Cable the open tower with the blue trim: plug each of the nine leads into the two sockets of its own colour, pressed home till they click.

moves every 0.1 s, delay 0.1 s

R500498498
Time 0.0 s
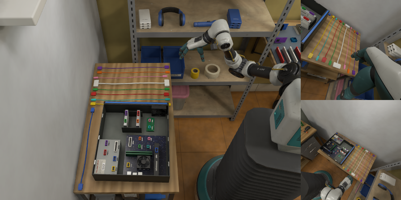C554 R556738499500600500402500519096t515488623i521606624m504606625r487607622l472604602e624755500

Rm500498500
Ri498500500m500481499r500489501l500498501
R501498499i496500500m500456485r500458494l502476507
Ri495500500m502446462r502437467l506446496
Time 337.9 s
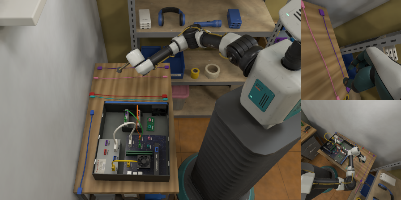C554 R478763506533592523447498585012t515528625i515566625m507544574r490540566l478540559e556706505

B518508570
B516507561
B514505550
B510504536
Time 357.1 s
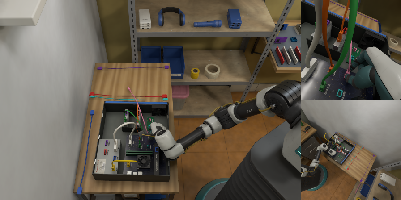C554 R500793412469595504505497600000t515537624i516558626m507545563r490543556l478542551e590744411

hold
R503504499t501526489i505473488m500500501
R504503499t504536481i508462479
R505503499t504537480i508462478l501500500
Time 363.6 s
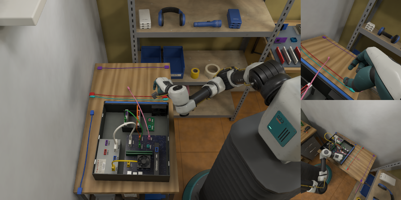C554 R508753459469592522478470593010t515529625i516565626m506544574r490540566l478539560e598733462

B503484479
hold
hold
hold
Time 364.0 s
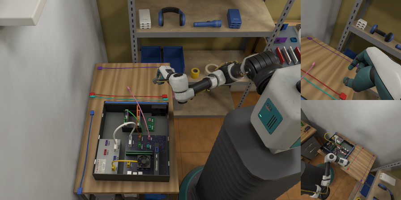C554 R512753474470592524486470594010t515529625i516565626m506544574r490540566l478539560e601735469

hold
hold
hold
hold
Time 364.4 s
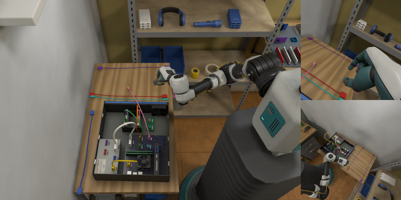C554 R512752473470592525485470594010t515529625i516565626m506544574r490540566l478539560e601734470

hold
hold
hold
R496503499501496497500
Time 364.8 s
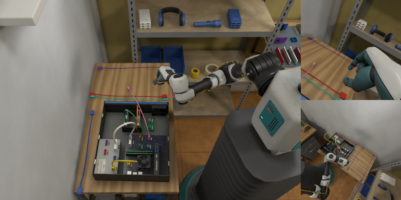C554 R512752473470592525485470594010t515529625i516565626m506544574r490540566l478539560e601734470

R491507499501492492500
R485513499502486488500
R481516499503482485500
R479519500504478482500
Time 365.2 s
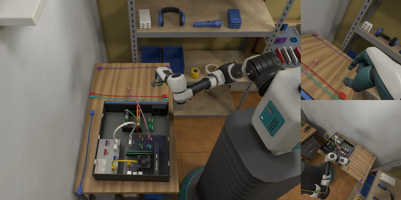C554 R509756473476594523473471592010t515529625i516565626m507544574r490540566l478539560e600734469

R478520500504476481500
R478520502504475482500
R478519503505474483500
R478518504506473484500
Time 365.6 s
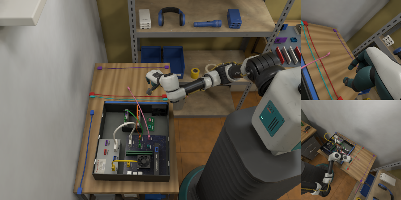C554 R501764474494597524438478575010t515529625i516565626m506544574r490540566l478539560e595734468

R479517504506473485500
R479516505506472487500
R479515507507472488500
R478514509508471489500
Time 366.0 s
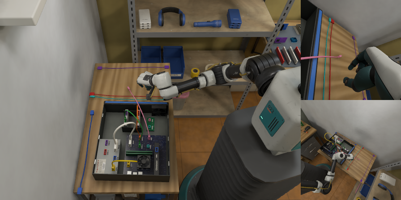C554 R492772476505595532411490544010t515529625i516565626m506544574r490540566l478539560e591734468

R477512509508471491500
R477510511509471493500
R477508512510472495500
R477507514511472496500
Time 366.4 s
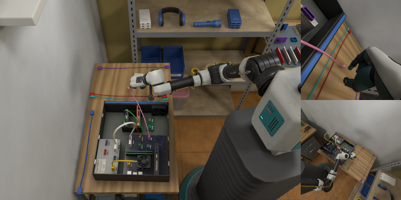C554 R482778481502590544400500505010t515529625i516565626m506544574r490540566l478539560e586733467

R478505514511473498500
R480506515511476500500
R482509515511480501500
R488515513508487501500
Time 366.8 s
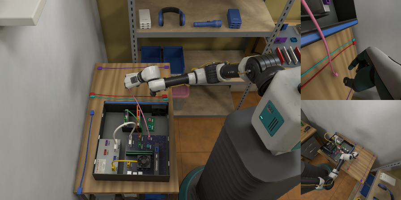C554 R473781488487582555405506468010t515529625i516565626m507544574r490540566l478539560e581732466

R494518508504494501500
R499513504
hold
hold
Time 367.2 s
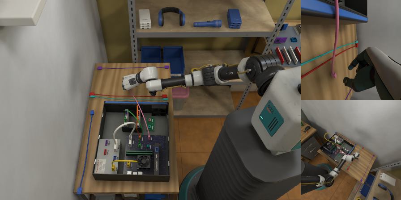C554 R468787492479578559410507458010t515529625i516565626m507544574r490540566l478539560e577733463

hold
hold
R500504501500499500500t500501500i500499500
R500511504
R500517506
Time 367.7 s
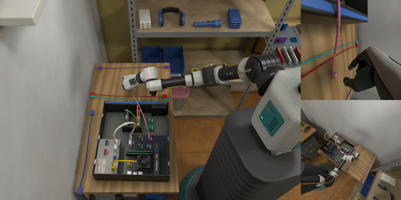C554 R468788492478578559410507457010t515529625i516565626m506544574r490540566l478539560e577733463

R500521506
R500520505499499500500
R501517504
R501511503
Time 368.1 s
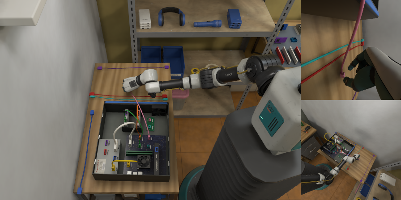C554 R468797495478578558410507457009t515530625i516564626m507544574r490540566l478539560e574734459

R501508501501500500500
R501504500
hold
hold
